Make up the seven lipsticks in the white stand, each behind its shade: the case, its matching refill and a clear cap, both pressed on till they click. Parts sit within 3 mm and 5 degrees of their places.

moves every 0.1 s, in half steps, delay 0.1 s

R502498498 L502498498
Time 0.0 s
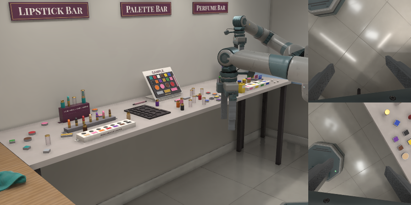C515 R634583770500600500500500600128e698548816 L571610555500600500500500400128e643554511

B502501498
B506502491
B513504482
B519506473
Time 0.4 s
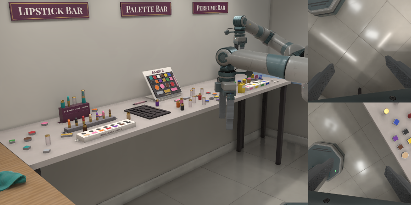C515 R635583771500600500501500600128e699548815 L568610557500600500499500400128e641554511

B526508464
B532509456
B537511449
B541512442
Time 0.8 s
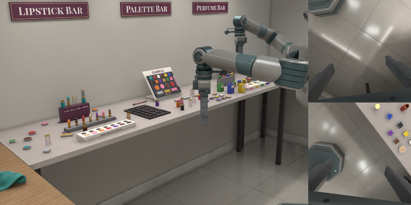C515 R636583778500600500513500599128e705547815 L546610573500600500487500401128e616554518

B546513435
B550513430
B553514426
B556514422
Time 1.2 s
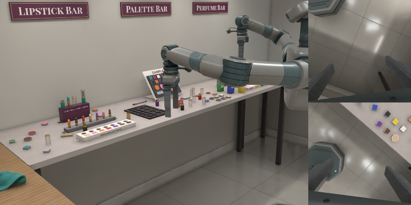C515 R643583789500600500532500595128e717548812 L513610606500600500468500405128e573554538

B558515419
B558515418
B558515418
B558515419
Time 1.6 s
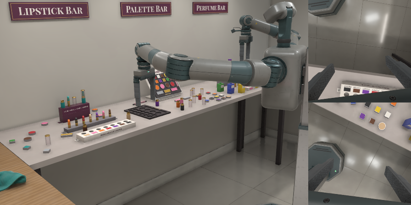C515 R653583800500600500554500584128e731548804 L483610654500600500446500416128e525554573

B557515420
B555515422
B553514426
B550513431
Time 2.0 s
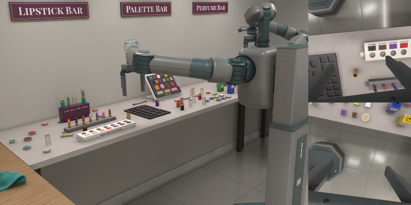C515 R666583809500600500573500569128e743548794 L466610707500600500427500431128e487554619

B545512437
B540512443
R504498497 L504496497 B535511450
B530509457
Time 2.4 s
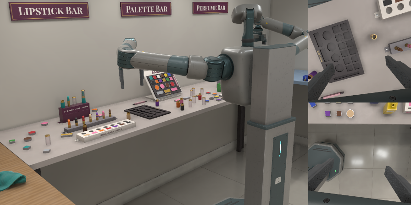C515 R677584813500600500584500554128e750548784 L462610750500600500416500446128e465554661

B524507466
B518506474
B512504483
B506502492
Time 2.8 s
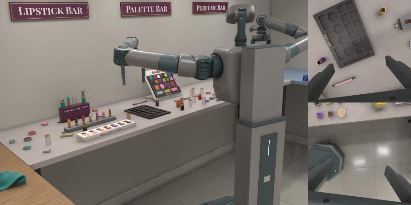C515 R683584815500600500589500546128e753548778 L463610773500600499411500454128e457554687

hold
hold
hold
hold
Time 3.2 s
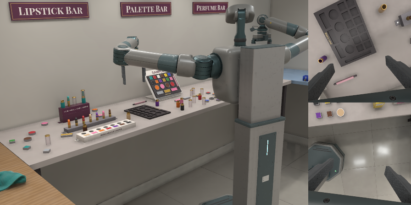C515 R684583814500600500589500545128e753548777 L464610774500600500411500455128e456554690

hold
L486504478500492500460
L473508454500482500460
L454516426500468500460
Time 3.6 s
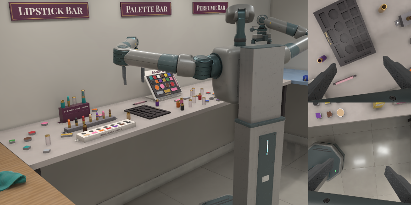C515 R684584815500600500589500545128e753548777 L463610773500600500412500453101e456554690

L442522409500460500460
L436526398500454500460
L432526393500452500500
L432526393500452500500
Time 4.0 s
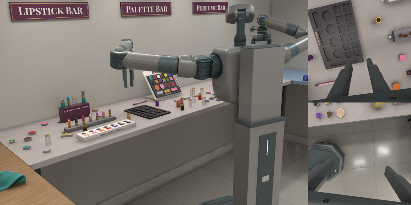C515 R684583815500600500589500545128e753548777 L454614759500600500424500435036e453557677

L430526391500452500500
L430526391500452500500
L430526391500452500500
L430526391500452500500e507514406
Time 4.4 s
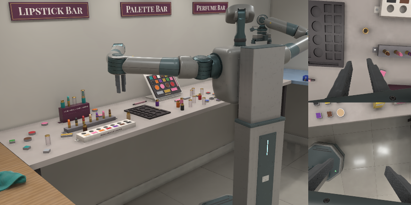C515 R684583815500600500589500545128e753548777 L443618742500600500443500418036e452561660

L430526391500452500500
L432526391500452500500
L432526391500452500500
L432526391498452500500
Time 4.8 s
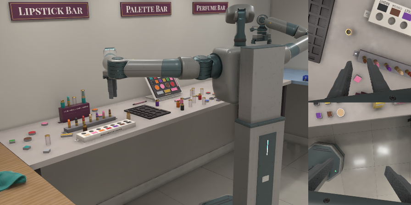C515 R684583815500600500589500545128e753548777 L432623725500600501467501406036e454564645

L430526391498452500500
L430526391498452502500
L432526391500452502500
L432526391500452502500
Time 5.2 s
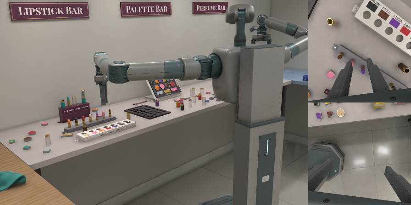C515 R684583815500600500589500545128e753548777 L421627708501600500492500400036e457567633

L432526391500452502500
L430526391500452500500
L432526393500452500500
L436526396500454500500
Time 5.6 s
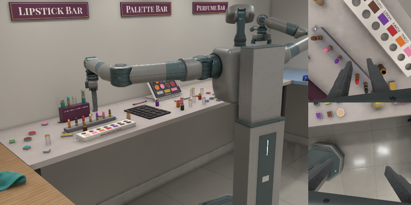C515 R684583814500600500589500545128e753548777 L411632691500600500519500402036e460569623

L441524402500456502500
L451518420500464502500
L461514437498472502500
L476506461
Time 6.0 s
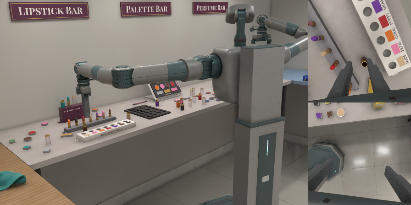C515 R683583814500600500589500545128e753548777 L401636677501600501541500409036e462570618

L488502480
hold
hold
hold
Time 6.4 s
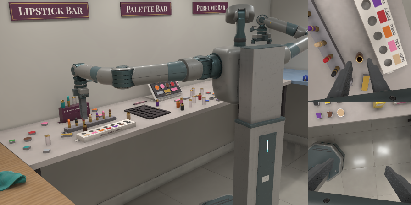C515 R683583815500600500589500545128e753548777 L399636673500600500545500411036e463570617

hold
hold
L504496498
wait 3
L502518498
L502542498
L500566498
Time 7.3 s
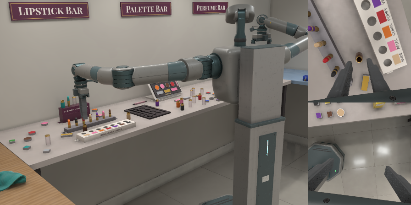C515 R684583815500600500589500545128e753548777 L399637673500600500545500411036e463570617

L500576500
L500568500
L502552500
L502530498
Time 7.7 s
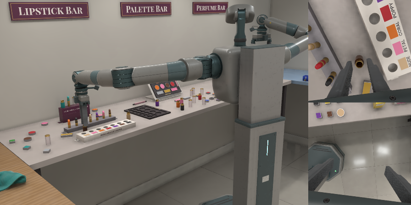C515 R683583815500600500589500545128e753548777 L399648673500600499545499411036e462571618

hold
hold
hold
hold
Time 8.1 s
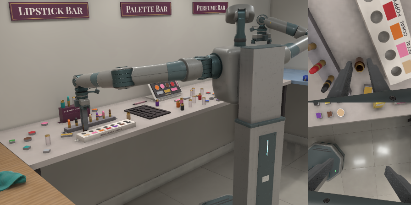C515 R684583814500600500589500545128e753548777 L399652673500600500545500411036e462571618

L502498498502498500464
hold
hold
L502498498500500500500
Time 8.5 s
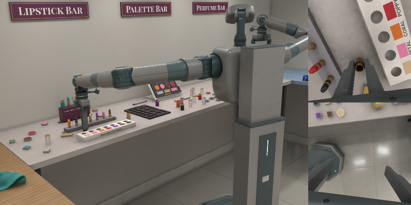C515 R683583815500600500589500545128e753548777 L399652673500600500546500411023e462571618

L502494500
L502474500500504500500
L508450501500510500500
L525426507500518500500
Re500498500 L551414514500524500500e513504475
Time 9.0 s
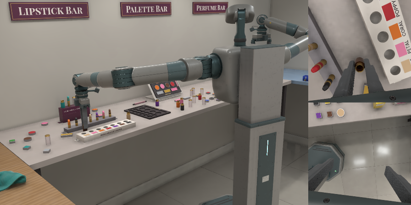C515 R683583815500600500589500545128e753548777 L399649673500600500544500410023e463571617

L578422523500530500500
L599438530500532500500
L613462536500534500500
L619478536500534498500
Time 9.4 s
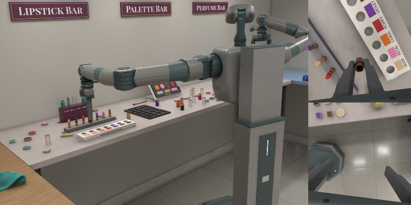C515 R684583814500600500589500545128e753548777 L409637677499600500531500405023e465571612

L622490539500534498500
L624498539500534498500e512508483
L620502537500532498500
L613506534500530498500
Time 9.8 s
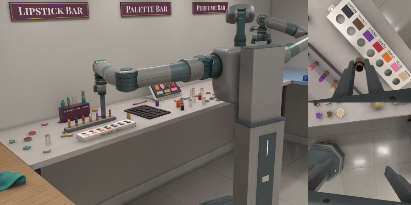C515 R684583815500600500589500545128e753547777 L427635683499600500513500401023e468572608

L591510527500526498500
L570514520500520498500
L543512511500512498500
hold
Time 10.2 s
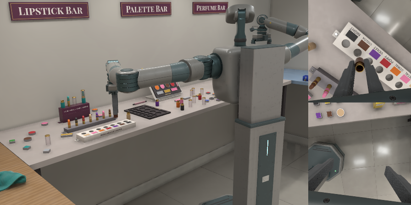C515 R684583815500600500589500545128e753547777 L443636688499600500498500400023e468573607

hold
hold
hold
L502516498
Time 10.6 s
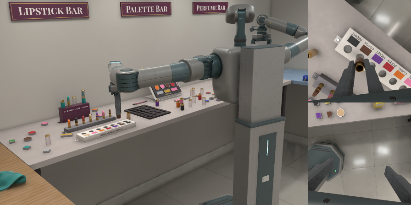C515 R684583815500600500589500545128e753547777 L445637689500600500495500400023e468572607

L500534498
L500542496
L500540498
L502534498
